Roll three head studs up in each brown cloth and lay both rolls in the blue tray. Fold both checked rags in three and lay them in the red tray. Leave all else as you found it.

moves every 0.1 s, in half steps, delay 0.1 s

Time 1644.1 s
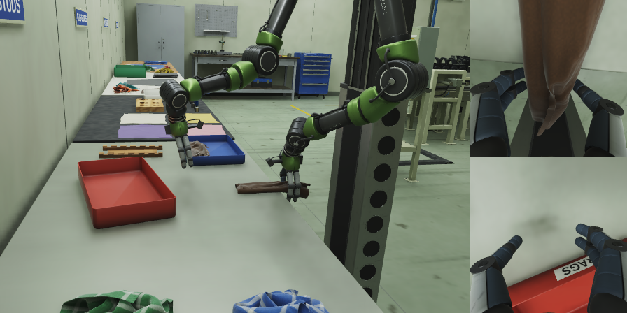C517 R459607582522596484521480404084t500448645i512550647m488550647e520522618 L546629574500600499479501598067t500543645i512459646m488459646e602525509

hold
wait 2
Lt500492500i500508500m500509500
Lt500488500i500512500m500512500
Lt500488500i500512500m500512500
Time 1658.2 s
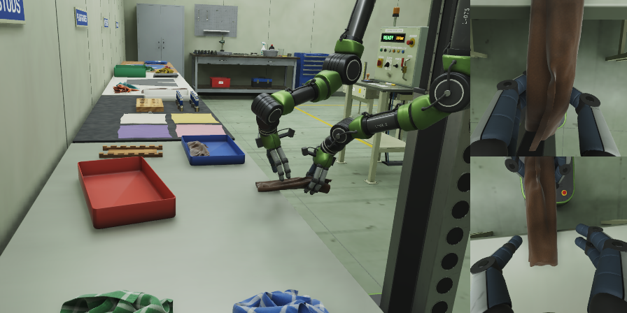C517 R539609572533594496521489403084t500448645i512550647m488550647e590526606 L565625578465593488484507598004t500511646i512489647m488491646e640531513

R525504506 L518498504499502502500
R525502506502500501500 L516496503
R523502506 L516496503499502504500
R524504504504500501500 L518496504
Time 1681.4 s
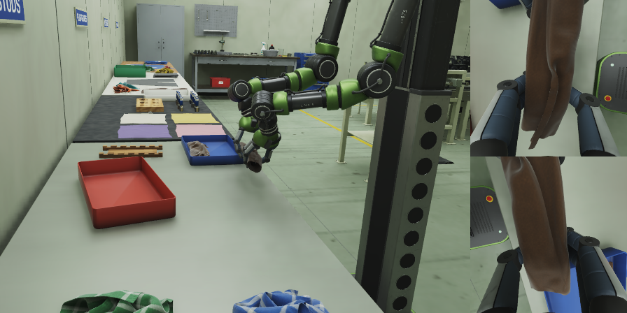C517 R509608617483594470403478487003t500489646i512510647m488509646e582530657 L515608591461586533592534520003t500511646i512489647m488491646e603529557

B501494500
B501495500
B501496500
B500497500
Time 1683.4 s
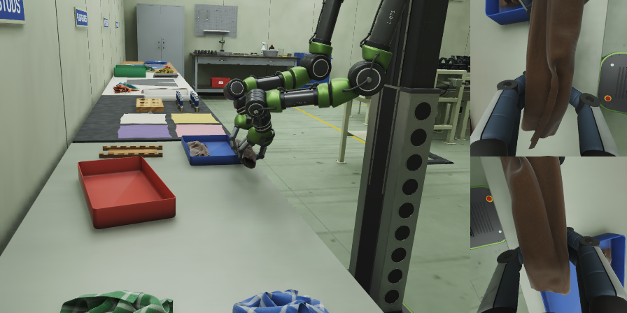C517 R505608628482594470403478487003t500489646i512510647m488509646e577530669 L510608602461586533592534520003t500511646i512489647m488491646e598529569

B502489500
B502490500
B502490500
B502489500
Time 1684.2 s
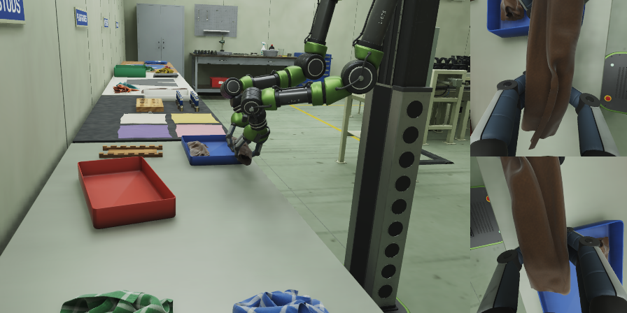C517 R501608636482594470403478488003t500489646i512510647m488509646e574530677 L507608610461586533592534520003t500511646i512489647m488491646e595529577

B501493500
B502493500
B501494500
B501495500
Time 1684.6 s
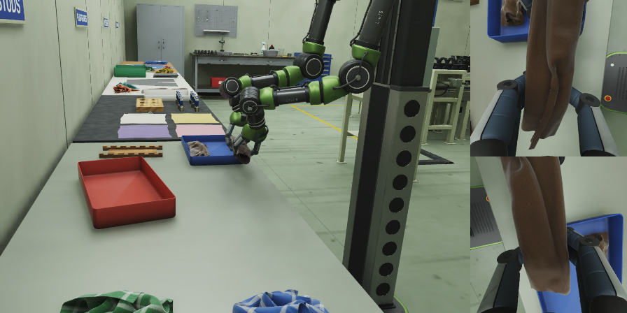C517 R500608639482594470403478488003t500489646i512510647m488509646e573530680 L506608613461586533592534520003t500511646i512489647m488491646e594529580

B501497500
B501498500
B500498500
hold
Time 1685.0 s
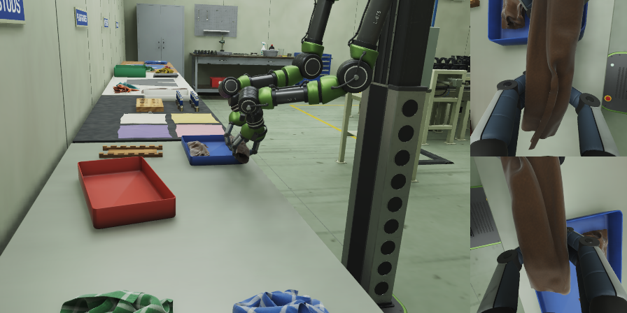C517 R500608640482594470403478488003t500489646i512510647m488509646e572530681 L505608615461586533592534520003t500511646i512489647m488491646e593529581

hold
B500499500
B501497500
B501496500
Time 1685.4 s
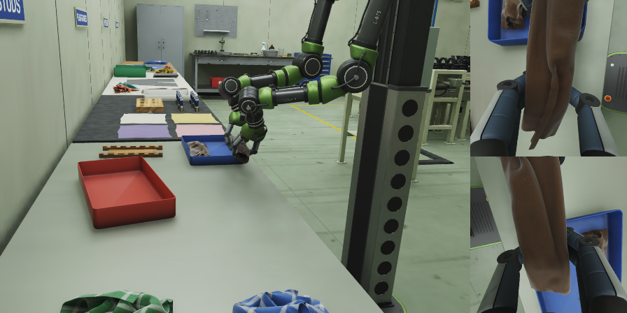C517 R500608641482594470403478488003t500489646i512510647m488509646e572530681 L505608615461586533592534520003t500511646i512489647m488491646e593529581

B501495499
B501494499
B501493500
B501492500
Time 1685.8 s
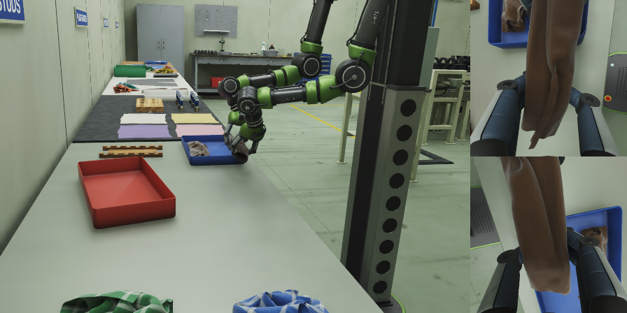C517 R499608643482594470403478488003t500489646i512510647m488509646e571530684 L504608617461586533592534520003t500511646i512489647m488491646e592529584

B501492500
B502491500
B502491500
B502490500
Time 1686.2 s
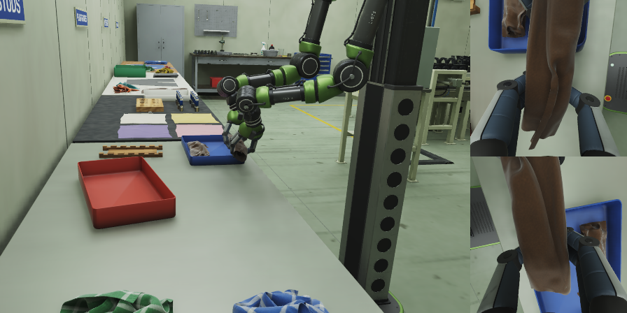C517 R498608646482594470403478488003t500489646i512510647m488509646e570530686 L503608620461586533592534520003t500511646i512489647m488491646e591529586

B502490500
B502489500
B502489500
B502489500
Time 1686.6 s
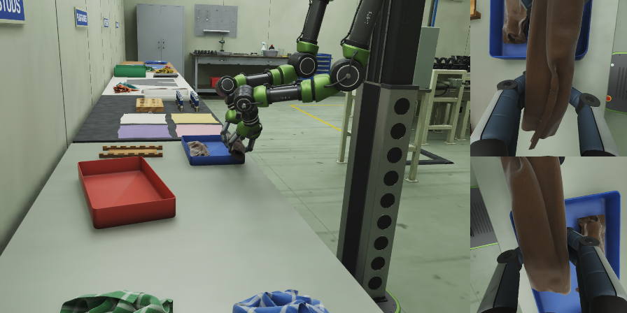C517 R496608650482594470403478488003t500489646i512510647m488509646e568530690 L501608624461586533592534520003t500511646i512489647m488491646e589529590

B502489500
B502489500
B502490500
B502490500
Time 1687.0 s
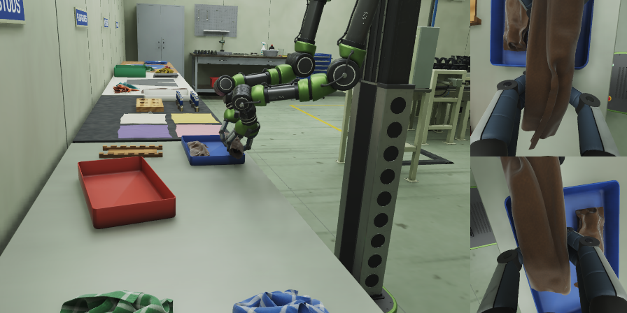C517 R494608655482594470403478488003t500489646i512510647m488509646e566530696 L499608629461586533592534520003t500511646i512489647m488491646e587529596

B501490500
B501491500
B501492499
B502492499
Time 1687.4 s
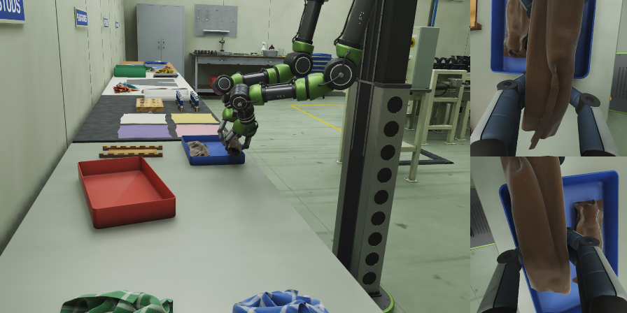C517 R492608658482594470403478488003t500489646i512510647m488509646e565530698 L498608633461586533592534520003t500511646i512489647m488491646e586529598

B501493500
B501494501
B501495500
B501496500
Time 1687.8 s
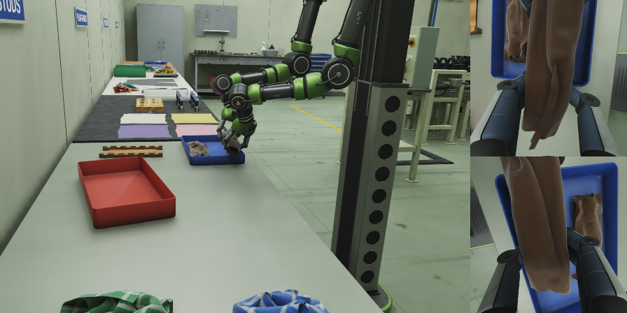C517 R491608661482594470403478488003t500489646i512510647m488509646e564530701 L497608635461586533592534520003t500511646i512489647m488491646e585529601

B501497500
hold
hold
hold
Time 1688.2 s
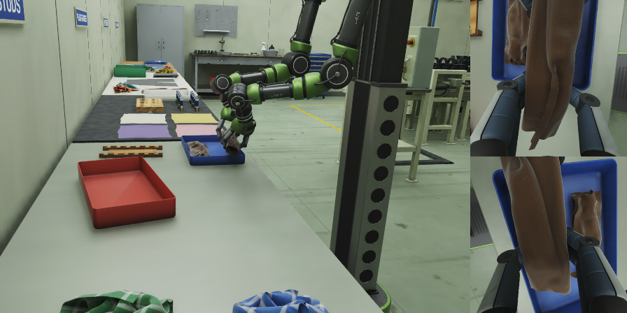C517 R491608662482594470403478488003t500489646i512510647m488509646e563530703 L496608637461586533592534520003t500511646i512489647m488491646e584529602

B500499500
B500497500
B500496500
B501495500
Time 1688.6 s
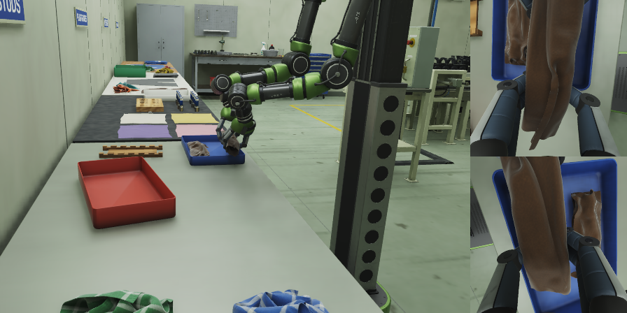C517 R491608662482594470403478488003t500489646i512510647m488509646e563530703 L496608637461586533592534520003t500511646i512489647m488491646e584529603

B501494500
B501493500
B501492500
B502492500
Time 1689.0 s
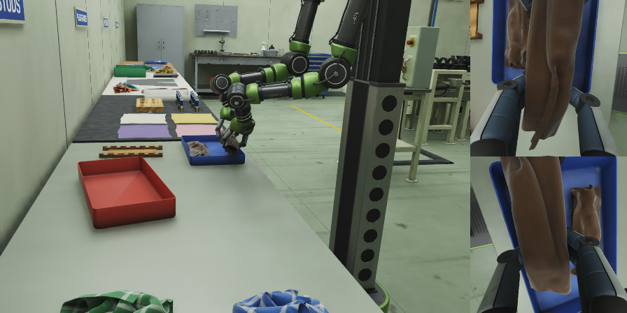C517 R490608665482594470403478488003t500489646i512510647m488509646e562530705 L495608639461586533592534520003t500511646i512489647m488491646e583529605

B502491500
B502491499
B502490499
B502489500
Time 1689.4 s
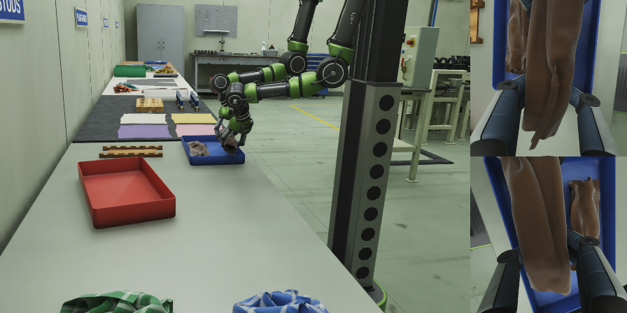C517 R488608668482594470403478488003t500489646i512510647m488509646e561530709 L494608643461586533592534520003t500511646i512489647m488491646e582529609

B502489500
B502489500
B502489500
B502489500
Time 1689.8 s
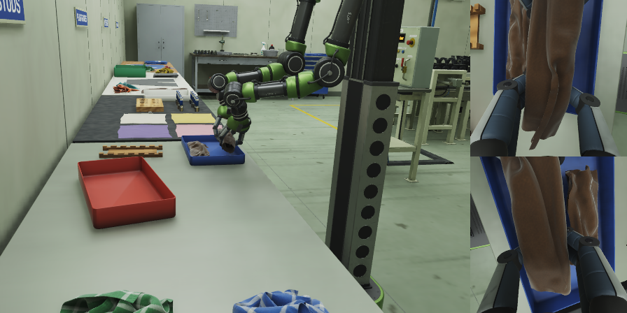C517 R486608673482594470403478488003t500489646i512510647m488509646e559530713 L492608647461586533592534520003t500511646i512489647m488491646e580529613

B502490500
B501490500
B501490500
B502491500
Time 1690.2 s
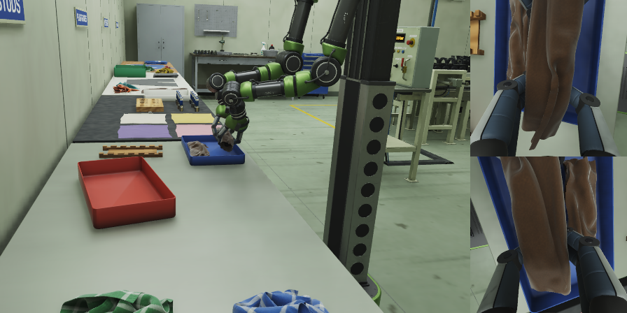C517 R485608677482594470403478488003t500489646i512510647m488509646e557530717 L490608651461586533592534520003t500511646i512489647m488491646e578529617

B502492500
B501492500
B501493500
B501494500
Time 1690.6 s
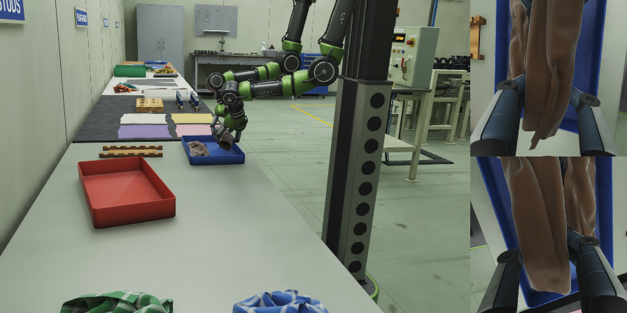C517 R483608681482594470403478488003t500489646i512510647m488509646e556530721 L489608655461586533592534520003t500511646i512489647m488491646e577529621

B501495500
B501496500
B501497500
hold
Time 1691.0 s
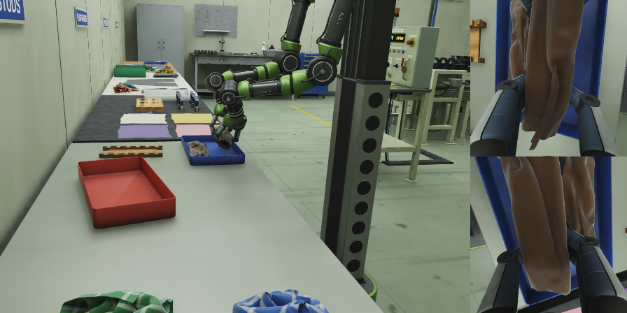C517 R483608683482594470403478488003t500489646i512510647m488509646e555530723 L488608657461586533592534520003t500511646i512489647m488491646e576529623

hold
hold
hold
hold
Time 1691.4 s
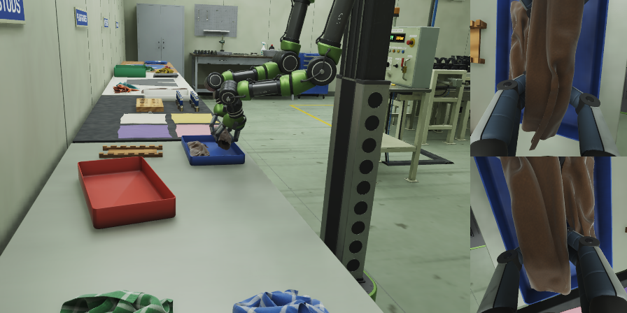C517 R482608683482594470403478488003t500489646i512510647m488509646e555530723 L488608657461586533592534520003t500511646i512489647m488491646e576529623

hold
hold
hold
hold
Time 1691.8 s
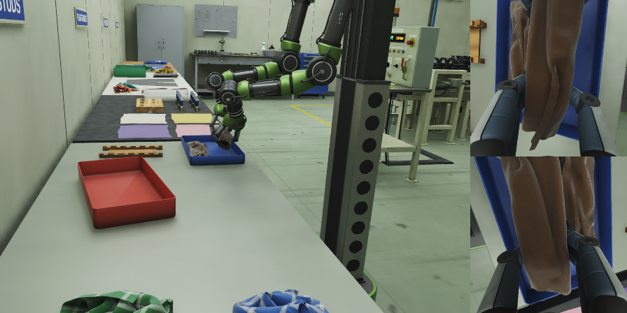C517 R482608683482594470403478488003t500489646i512510647m488509646e555530723 L488608657461586533592534520003t500511646i512489647m488491646e576529623

hold
hold
hold
hold
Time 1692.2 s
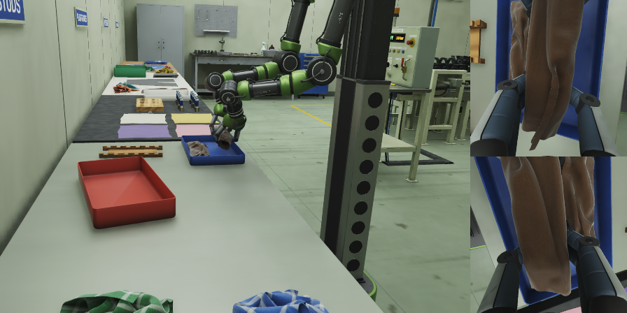C517 R482608683482594470403478488003t500489646i512510647m488509646e555530723 L488608657461586533592534520003t500511646i512489647m488491646e576529623

hold
hold
hold
hold
hold
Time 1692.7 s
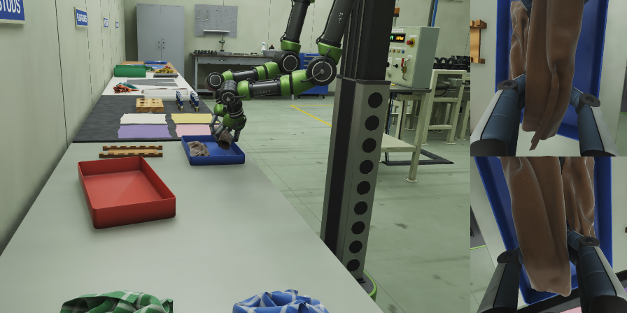C517 R482608683482594470403478488003t500489646i512510647m488509646e555530723 L488608657461586533592534520003t500511646i512489647m488491646e576529623

hold
hold
hold
hold
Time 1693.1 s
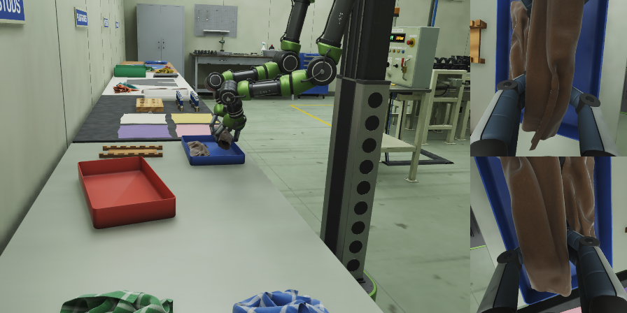C517 R482608683482594470403478488003t500489646i512510647m488509646e555530723 L488608657461586533592534520003t500511646i512489647m488491646e576529623

hold
hold
hold
hold
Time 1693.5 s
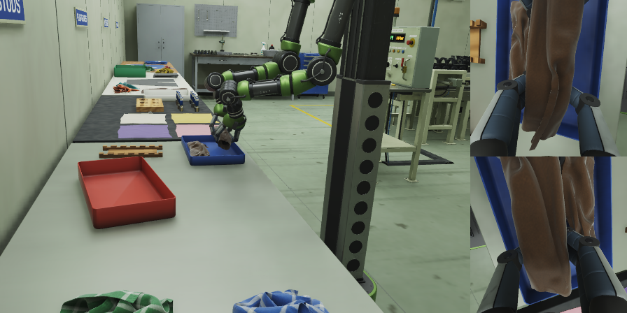C517 R482608683482594470403478488003t500489646i512510647m488509646e555530723 L488608657461586533592534520003t500511646i512489647m488491646e576529623

hold
hold
hold
hold
hold
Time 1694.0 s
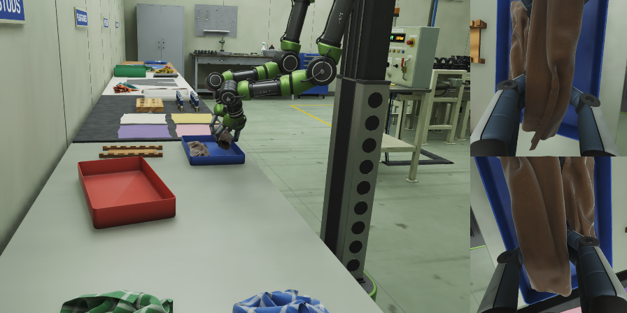C517 R482608683482594470403478488003t500489646i512510647m488509646e555530723 L488608657461586533592534520003t500511646i512489647m488491646e576529623

hold
hold
hold
hold
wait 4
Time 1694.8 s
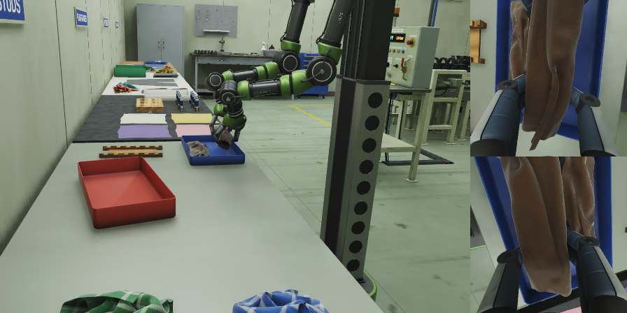C517 R482608683482594470403478488003t500489646i512510647m488509646e555530723 L488608657461586533592534520003t500511646i512489647m488491646e576529623

hold
hold
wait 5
R504500501501500498500 L504502501501500496500
R504506501 L504506501503500492500
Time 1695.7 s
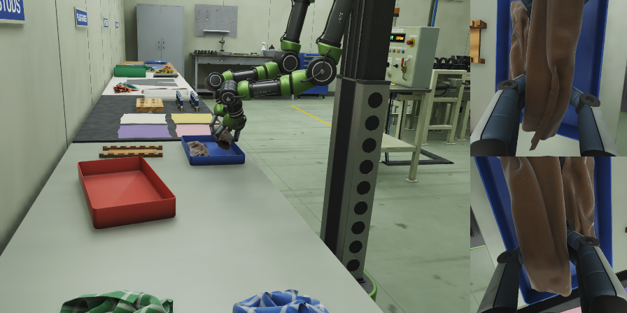C517 R482608683482594470403478488003t500489646i512510647m488509646e555530723 L488608657461586533592534520003t500511646i512489647m488491646e576529623

R504510501500500494500 L504510501503500491500
R504512501500500494500 L504512501502500488500
R504510501501498492500 L504512501502500488500
R506510502501498492500 L504512499502500486500
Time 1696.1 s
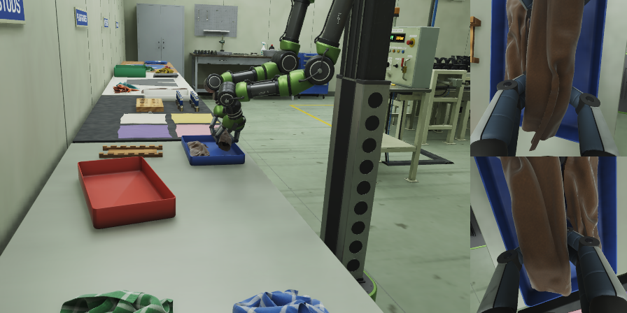C517 R483610683485594470403480488003t500489646i512510647m488509646e553529723 L488610658464587534593530520003t500511646i512489647m488491646e573529623

R504510501501500492500 L504512499502498486500
R504510501501500492500 L504510501502498488500
R504510501501500492500 L506512502502500488500
R504510501501500492500 L504512501504500487500
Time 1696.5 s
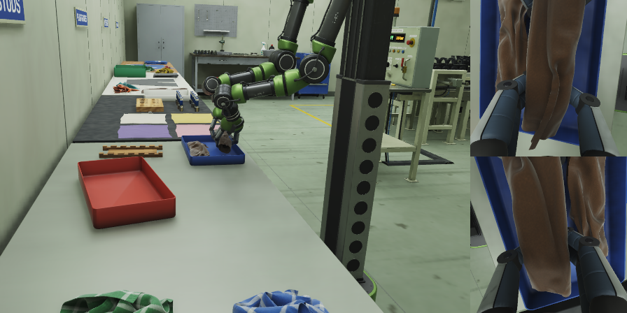C517 R483612683489595471402485487003t500489646i512510647m488509647e550529722 L488612658471589535595523521003t500511646i512489647m488491646e569528624

R504510501501498490500 L504512501504500487500
R504510501503498491500 L504512501502500486500
R504510501503498491500 L504510501502500486500
R504510501503498492500 L504510499502500486500
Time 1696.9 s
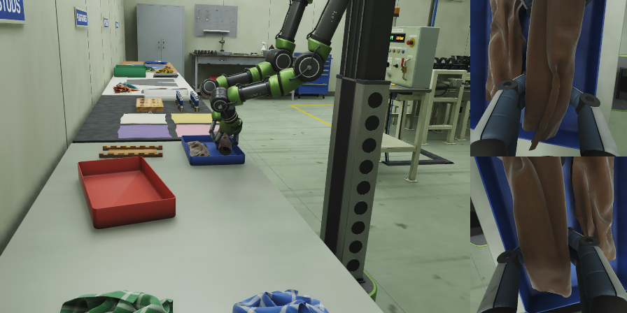C517 R483614683494596471401490487003t500489646i512510647m488509647e547528721 L489615658477590537596516521003t500511646i512489647m488491646e563526624

R504508501501498492500 L504508499502500488500
R504506501501498492500 L504508499501500490500
R504506501 L504506501501500492500
R502504501500498494500 L504506501501500492500
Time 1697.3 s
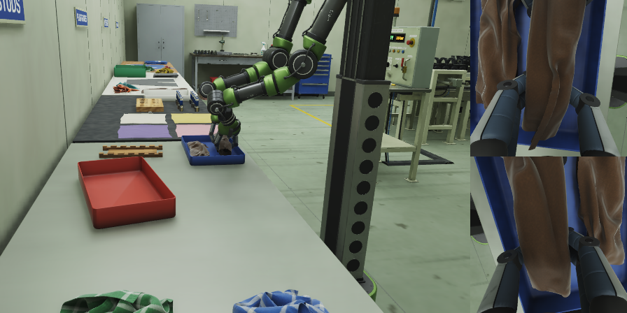C517 R484617684499596472401494486004t500489646i512511647m488509646e543527720 L489617658483591537597509522003t500511646i512489647m488491646e558524624

R504504501 L502506501501500492500
R502502501501498496500 L503504499
R503502499 L503504499500500494500
R503502499501498498500 L503502499
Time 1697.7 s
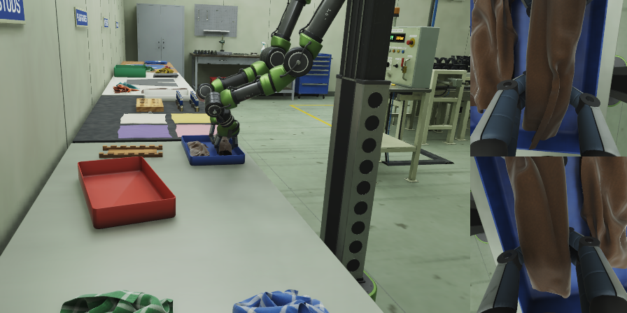C517 R484618684502596472401497485004t500489646i512511647m488509646e540526719 L490618658487592538598505522003t500511646i512489647m488491646e554522625

R504502499501498498500 L504502499499500496500
L504502499
hold
hold
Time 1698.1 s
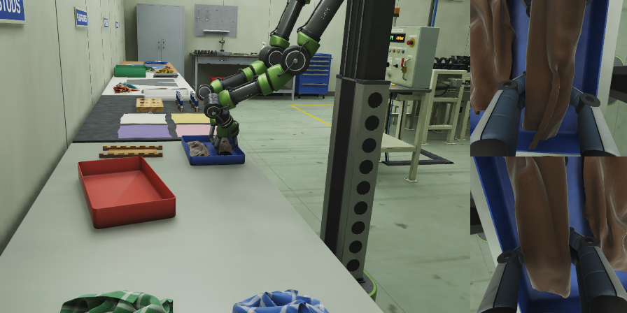C517 R484619684503596473401499484004t500489646i512511647m488509646e539525718 L490619658489592537598502522003t500511646i512489647m488491646e552521625

hold
hold
R502498501t500499500i500501500m500502501 L502500501t500501500i500499500m500497501
R502496501t500488501i500512501m500514502 Lt500513501i500488501m500486502
Rt500478500i500520500m500524501 Lt500523500i500480500m500473501
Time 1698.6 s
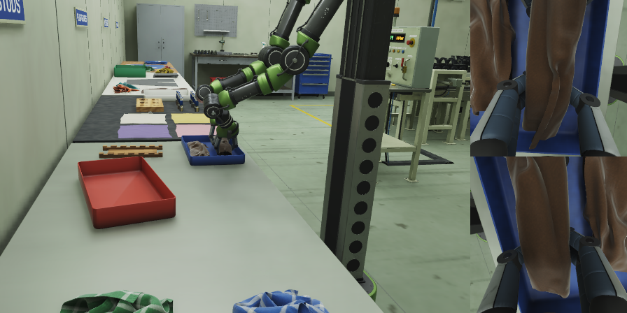C517 R484619684503596473401499484006t500487646i512513648m488510647e539525718 L490619658490592537598502522005t500512646i512488647m488491646e551521625

Rt500475499i500523499m500528500 Lt500526499i500476499m500475501
Rt500478498i500520498m500523498 Lt500522498i500479498m500478500
Rt500484498i500512499m500515498 L503500499t500513499i500488499m500479499
Rt500495499m500505499 Lt500504500m500482499
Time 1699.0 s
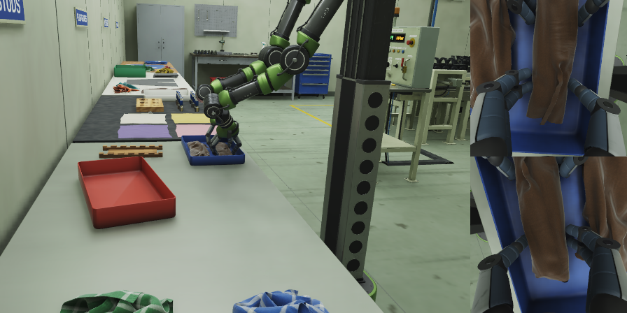C517 R484619684503596473401498484061t500459646i512537647m488538647e539525718 L490619658489592537598502522059t500541645i512463647m488466646e551521625

Rt500501500i500501500 Lt500499500i500499500m500486499
Rt500504500m500498500 Lm500497500
Lm500505501
Lm500508501
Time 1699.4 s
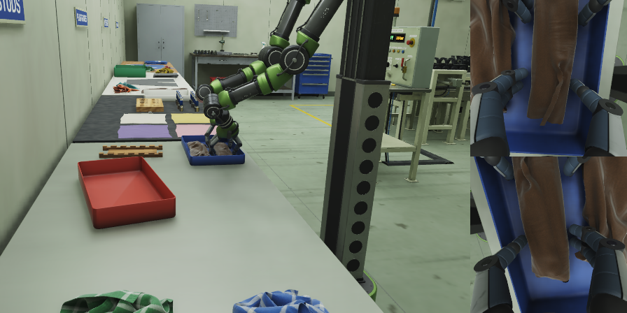C517 R484619684503596473401499484065t500458645i512540647m488541646e539525718 L490619658490592537598502522068t500542645i512460646m488454646e551521625

hold
Lm500505500
Lm500504500
hold
Lm500503500
hold
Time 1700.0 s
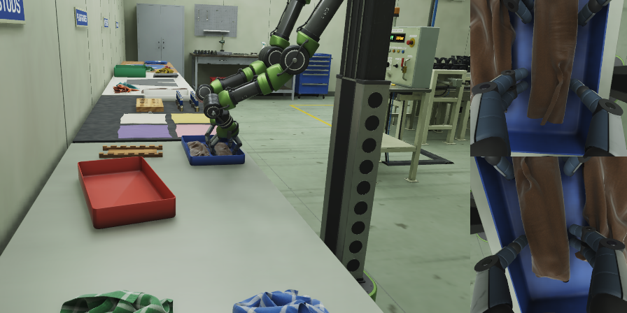C517 R484619684503596473401499484064t500459645i512540647m488541646e539525718 L490619658489592537598502522064t500541645i512460646m488461646e551521625

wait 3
Lm500501500
hold
hold
R502494501 L502496501
R502488501499500504500 L504492499
R502480501498500506500 L504488499501500503500
R503476503499500510500 L503482499501500504500m500499500
R503470505498500512500 L503480497
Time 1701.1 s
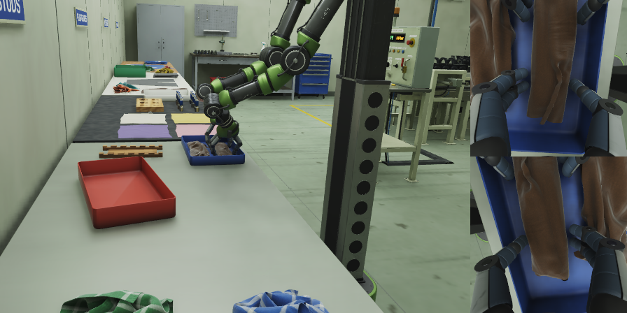C517 R484617684502596472401497483064t500459645i512540647m488541646e540526719 L490618658489592537598502522064t500541645i512460646m488461647e552521625

R499468508499498515500 L504478495500500506500
R494466513503496518500 L504478495498500506500
R486464516506494521500 L502476494497500508500
R478464522508492521500 L503474492495500509500
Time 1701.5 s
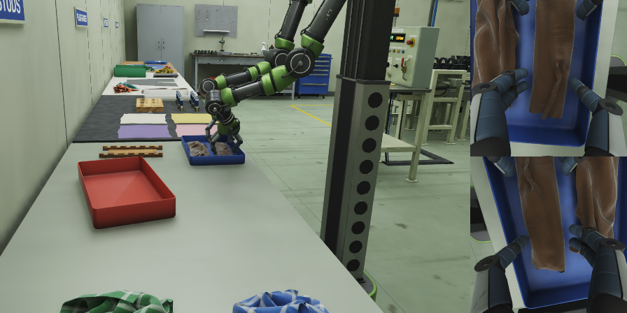C517 R483612685494596472402489482064t500459645i512540647m488541646e548528721 L490615657486592537597506522064t500541645i512460646m488461646e558524624

R473466525508492521500 L503472491494500511500
R468472527508492521500 L504470489494500513500
R467480529508494521500 L504468487494500513500
R466488533508494520500 L503468484492500512500
